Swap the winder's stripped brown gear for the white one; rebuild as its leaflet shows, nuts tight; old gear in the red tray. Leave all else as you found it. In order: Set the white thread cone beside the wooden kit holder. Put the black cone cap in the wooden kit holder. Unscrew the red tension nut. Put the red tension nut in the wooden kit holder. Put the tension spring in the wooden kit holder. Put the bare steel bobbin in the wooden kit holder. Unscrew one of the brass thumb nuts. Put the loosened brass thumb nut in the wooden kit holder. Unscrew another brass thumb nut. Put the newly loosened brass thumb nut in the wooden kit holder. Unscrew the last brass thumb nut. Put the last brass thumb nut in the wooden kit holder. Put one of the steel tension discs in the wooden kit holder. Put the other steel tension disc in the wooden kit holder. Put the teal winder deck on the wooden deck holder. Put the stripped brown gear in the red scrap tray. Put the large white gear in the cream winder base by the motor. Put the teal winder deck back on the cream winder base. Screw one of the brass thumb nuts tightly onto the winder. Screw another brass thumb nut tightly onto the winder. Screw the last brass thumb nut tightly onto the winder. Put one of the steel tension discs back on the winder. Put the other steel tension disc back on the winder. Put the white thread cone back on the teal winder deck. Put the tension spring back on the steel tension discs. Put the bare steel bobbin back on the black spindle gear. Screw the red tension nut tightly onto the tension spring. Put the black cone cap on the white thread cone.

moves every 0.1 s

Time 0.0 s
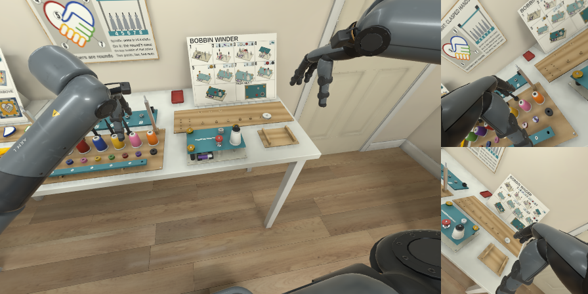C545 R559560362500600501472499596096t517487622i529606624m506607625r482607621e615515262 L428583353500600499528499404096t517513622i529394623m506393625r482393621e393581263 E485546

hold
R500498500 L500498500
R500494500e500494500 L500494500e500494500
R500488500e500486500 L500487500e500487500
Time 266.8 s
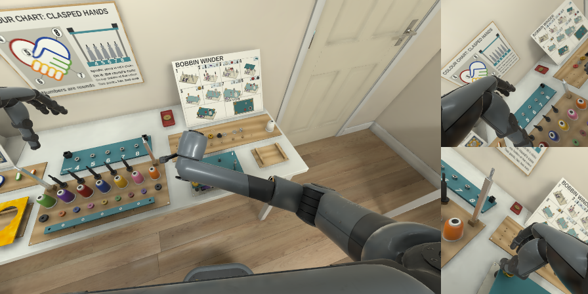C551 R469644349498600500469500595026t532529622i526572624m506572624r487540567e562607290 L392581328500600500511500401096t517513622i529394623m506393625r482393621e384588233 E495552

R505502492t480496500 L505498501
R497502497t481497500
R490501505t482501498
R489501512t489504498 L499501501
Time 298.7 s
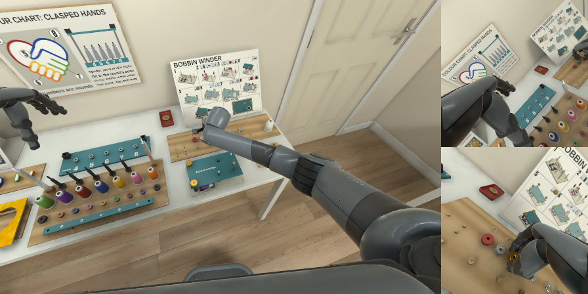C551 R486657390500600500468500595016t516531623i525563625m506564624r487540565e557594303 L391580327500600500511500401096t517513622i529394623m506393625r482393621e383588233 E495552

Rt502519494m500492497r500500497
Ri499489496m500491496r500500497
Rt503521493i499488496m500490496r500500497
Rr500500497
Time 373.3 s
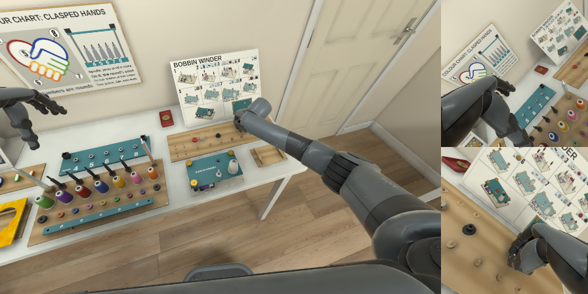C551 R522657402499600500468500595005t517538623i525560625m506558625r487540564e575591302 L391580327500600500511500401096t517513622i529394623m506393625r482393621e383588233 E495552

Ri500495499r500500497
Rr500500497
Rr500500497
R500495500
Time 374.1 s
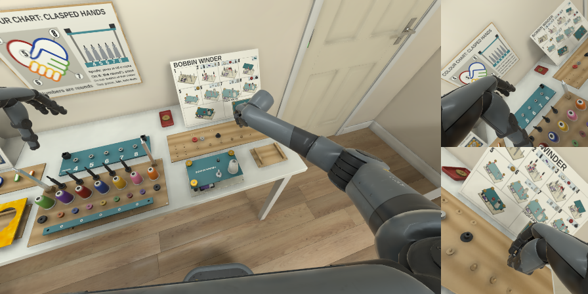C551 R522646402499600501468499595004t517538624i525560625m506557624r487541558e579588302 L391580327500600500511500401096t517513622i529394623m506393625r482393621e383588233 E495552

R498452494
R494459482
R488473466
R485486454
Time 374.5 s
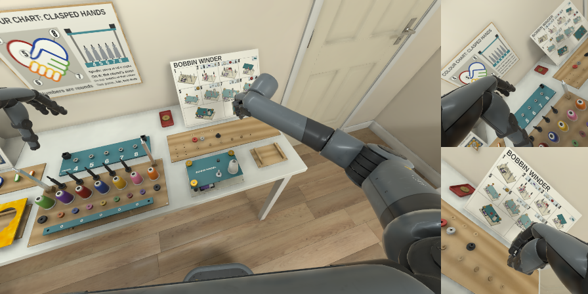C551 R520629393499600501468499595004t517538624i525560625m506557624r486542556e587585301 L391581327500600499511499401096t517513622i529394623m506393625r482393621e383588233 E495552

R483492450
R483495449
R482496449e512507486
R482496449e510506488
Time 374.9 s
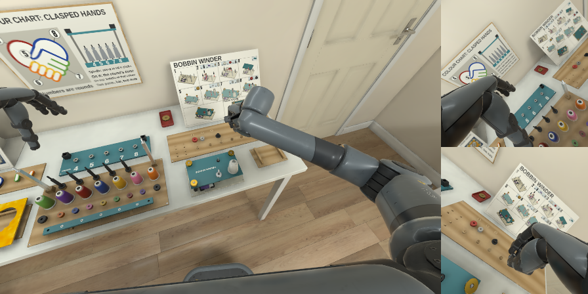C551 R513626371500600501468499595004t517538624i525560625m506557624r486542556e594589294 L391580327500600499511500401096t517513622i529394623m506393625r482393621e383588233 E495552

R482496449e507508488
R483497449e504509489
R483496449
R483500450
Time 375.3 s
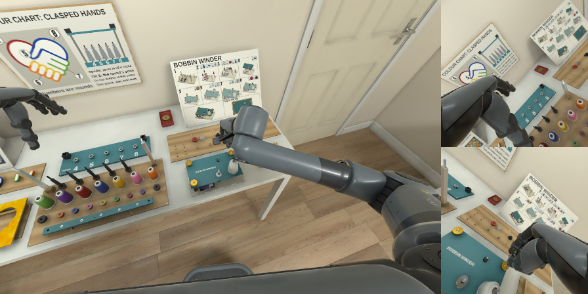C551 R505624349499600501468499595004t517538624i525560625m506557624r486542556e596592289 L391580327500600499511500401096t517513622i529394623m506393625r482393621e383588233 E495552

R483507452
R487516464
R493524482
R498522494
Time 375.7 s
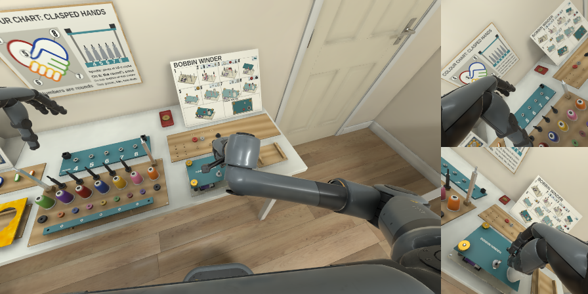C551 R501630334500600501468499595004t517538624i525560625m506557624r486542556e595598284 L392580327500600500511500401096t517513622i529394623m506393625r482393621e383588233 E495552

R500512499
R500503500
hold
hold
hold
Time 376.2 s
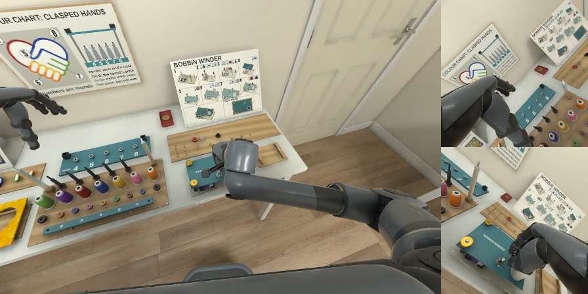C551 R500633333500600500468500595004t517538624i525560625m506557624r486542556e595599283 L391580327500600500511500401096t517513622i529394623m506393625r482393621e383588233 E495552

hold
hold
R497502498
R494504496
R496506497e498500501
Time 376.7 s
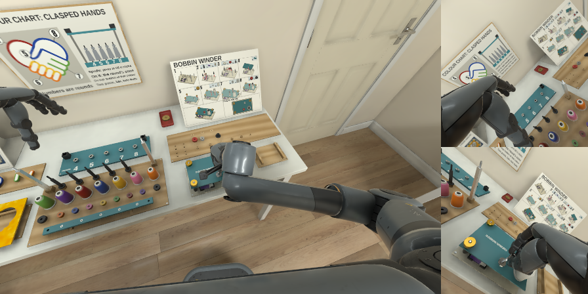C551 R499634332500600500467500595004t517538624i525560625m506557624r486542556e594600283 L391580327500600500511500401096t517513622i529394623m506393625r482393621e383588233 E495552

R499507499
R500507500
R500506500
R501503500
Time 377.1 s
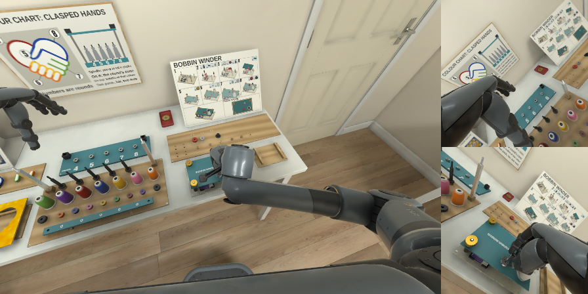C551 R499637332500600500468500595004t517538624i525560625m506557624r486542556e593600283 L391580327500600500511500401096t517513622i529394623m506393625r482393621e383588233 E495552

hold
R500500500
hold
R500501500
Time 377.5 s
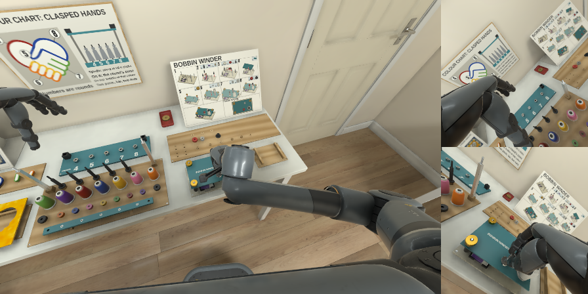C551 R499637332500600500468500595004t517538624i525560625m506557624r486542556e594600282 L391580327500600500511500401096t517513622i529394623m506393625r482393621e383588233 E495552

R500504500t500506498i500495498m500497499r500501500
R500508499
R500508499
R500506500
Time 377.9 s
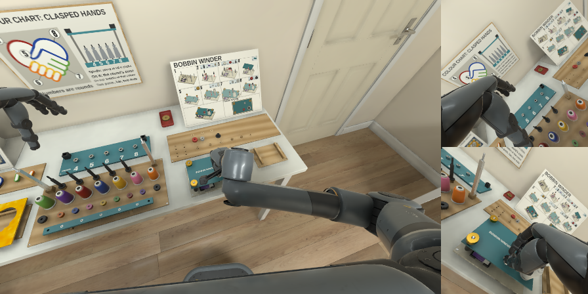C551 R499640332500600500468500595004t516537624i525559624m506557624r486543556e594601282 L391580327500600500511500401096t517513622i529394623m506393625r482393621e383588233 E495552

R500504500
hold
hold
hold
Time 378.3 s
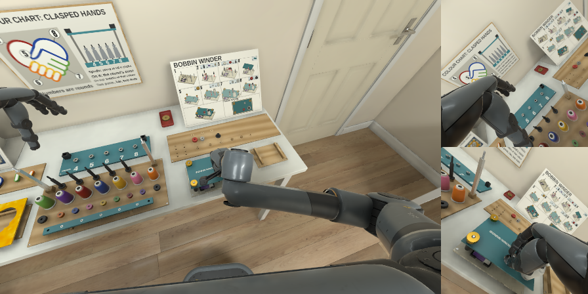C551 R499641332500600500468500595004t516537624i525559624m506557624r486543556e594601281 L391580327500600500511500401096t517513622i529394623m506393625r482393621e383588233 E495552

R501504499
R501508499
R500507500
hold
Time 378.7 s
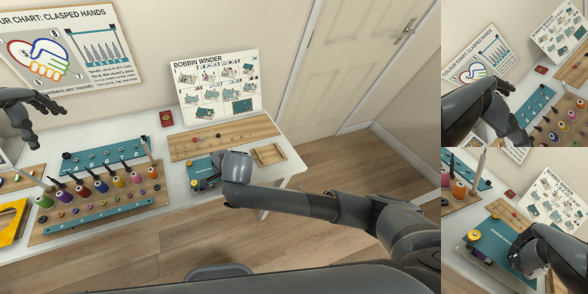C551 R499643332500600500468500595004t516537623i525559624m506557625r486543556e594602281 L391580327500600500511500401096t517513622i529394623m506393625r482393621e383588233 E495552

hold
hold
Rt501503499i500498499m500498499
Rt500499500i500499500m500499500
Ri500501500m500501500
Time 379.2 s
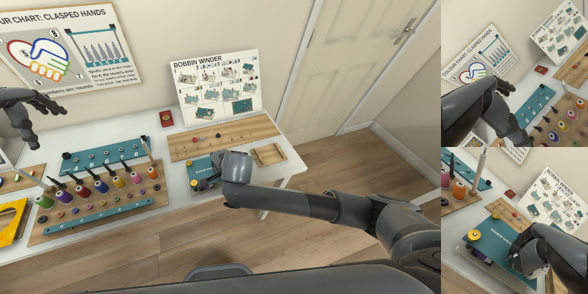C551 R499643332500600500468500595006t517536624i525560624m506558625r486543556e593602281 L391580327500600500511500401096t517513622i529394623m506393625r482393621e383588233 E495552

Rt500499500i500502500m500502500
Rt500498500i500503500m500503500
Rt500497500i500503500m500503500
Rt500491500i501508500m500509500r500498504
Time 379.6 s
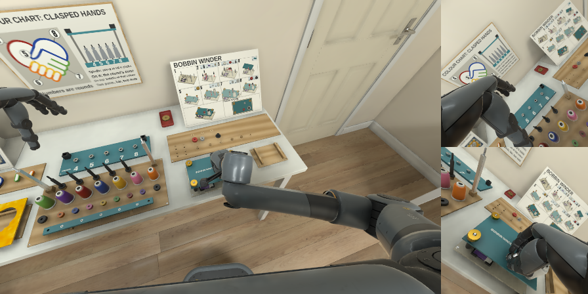C551 R499643332500600500468500595012t516533624i525563624m506561625r486543557e593602281 L391580327500600500511500401096t517513622i529394623m506393625r482393621e383588233 E495552

Rt500489500i501510500m500511500r500497506
Ri501507500r500498507
Rt500495500m500504500r500499506
hold
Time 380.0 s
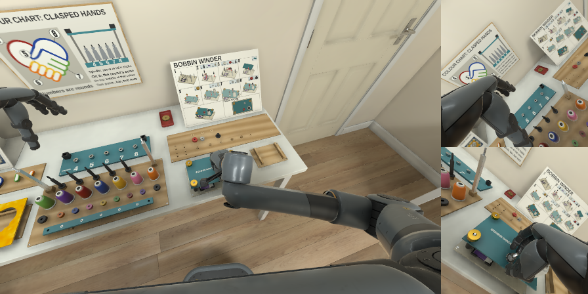C551 R499643332500600500468500595031t516524624i526571624m506571625r487540564e593602281 L391580327500600500511500401096t517513622i529394623m506393625r482393621e383588233 E495552

hold
R500494500r500500501
R500483500r500500501
R500476500
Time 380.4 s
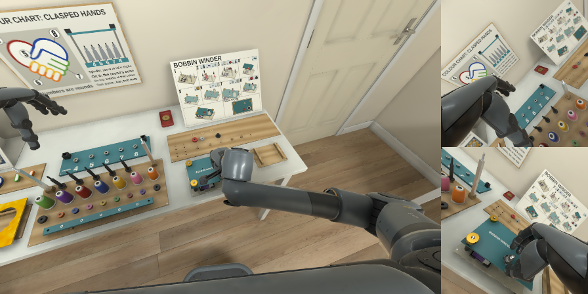C551 R499638332500600500468500595032t516523624i526571624m506571625r487540566e593601281 L391580327500600500511500401096t517513622i529394623m506393625r482393621e383588233 E495552

R501474500e501493509
R500472501e500492510
R499470503e497492511
R494477514e492493515
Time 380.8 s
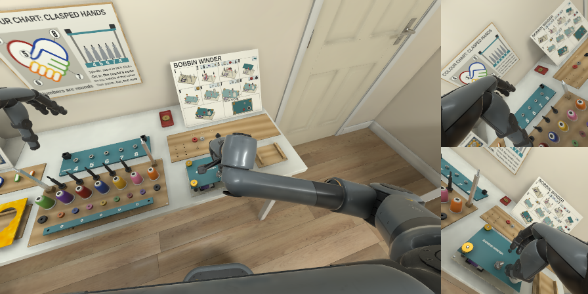C551 R498626334499600500467499595032t516523624i526571624m506571625r487540567e593598285 L391580327500600500511500401096t517513622i529394623m506393625r482393621e383588233 E495552

R488491532e484495520
R483504544e478496521
R482513548e476497519
R482517548e474497518
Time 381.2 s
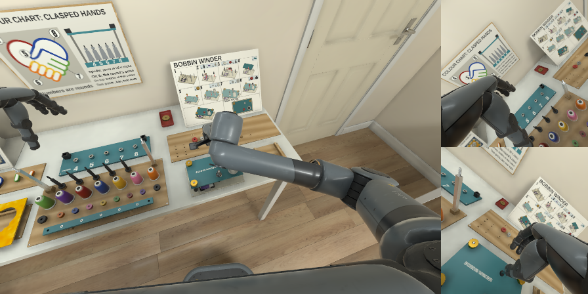C551 R491629352500600499468501595032t516523624i526571624m506571625r487540567e584596294 L392580327500600500511500401096t517513622i529394623m506393625r482393621e383588233 E495552

R482517548e473496517
R482516548e470494517
R482517548e468493516
R482520547e466493514
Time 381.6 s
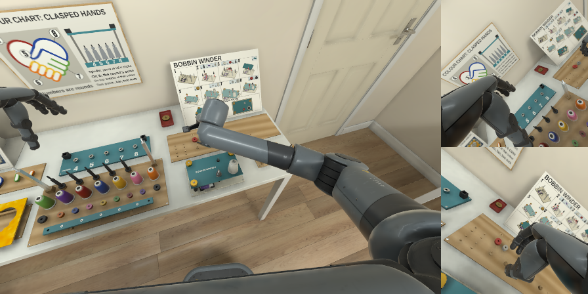C551 R482636373500600499468501595032t516523624i526571624m506571625r487540567e570593302 L391580327500600500511500401096t517513622i529394623m506393625r482393621e383588233 E495552

R484523545e464492512
R488525535
R493527520
R497523507
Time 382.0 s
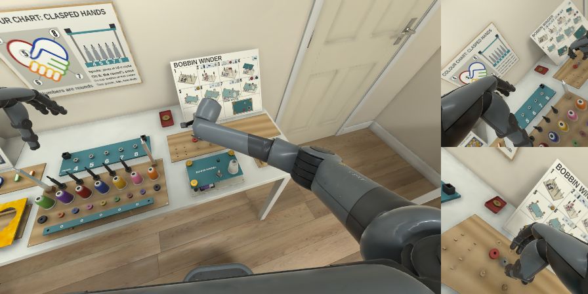C551 R477647386500600499468501595032t516523624i526571624m506571625r487540567e556591305 L392580327500600500511500401096t517513622i529394623m506393625r482393621e383588233 E495552

R500511501
R501503500
hold
hold
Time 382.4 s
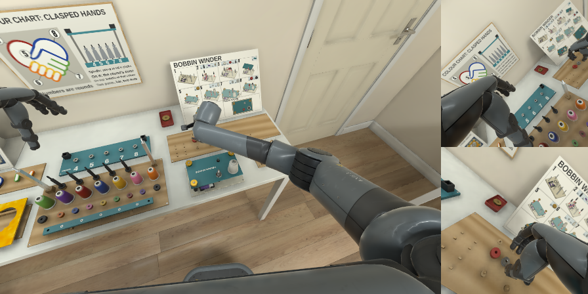C551 R477649386500600500468500595032t516523624i526571624m506571625r487540567e555591305 L391580327500600500511500401096t517513622i529394623m506393625r482393621e383588233 E495552

hold
hold
R501510500
R501519500
R500519500
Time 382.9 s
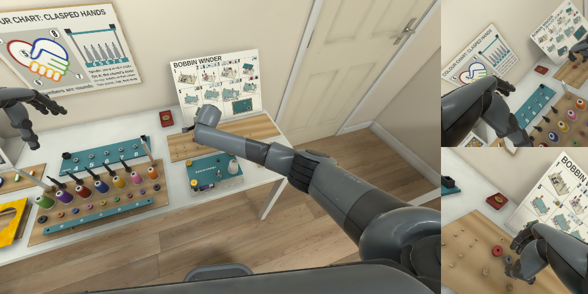C551 R477653386500600500468500595032t516523624i526571624m506571625r487540567e554593304 L391580327500600500511500401096t517513622i529394623m506393625r482393621e383588233 E495552

R500514500
R500508500
R500502499
hold
